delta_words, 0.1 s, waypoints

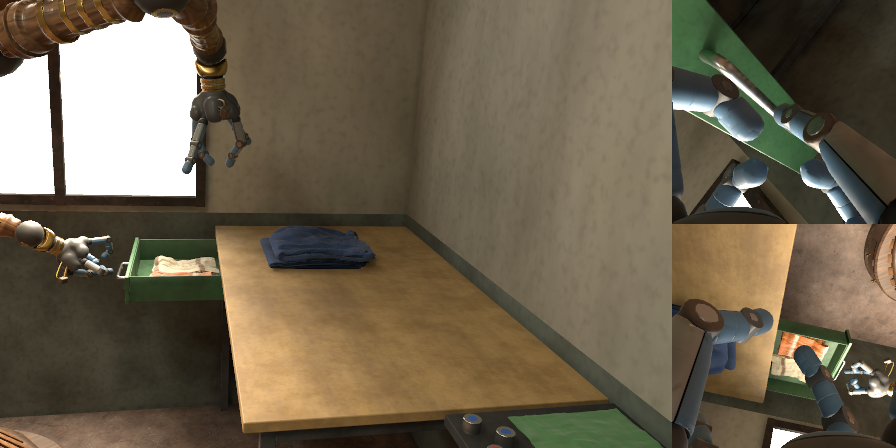R -281 285 1609, 8 99 11, -92 4 38, 35, tips 0 -27 179, 144 0 160, 0 27 179, -145 0 159. L -721 760 2021, 69 55 48, -44 84 -32, 14, tips 0 0 178, 34 0 133, 0 -34 132, -34 0 132. Base. Camera 1484, 2 26 97, 100 -7 0

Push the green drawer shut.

R near 1 close 1t500499500i503500497m500500500r499500499 L right 10 away 1 tipaway 0 open 1t500501501i500500500m500501500r500500500 B500500500
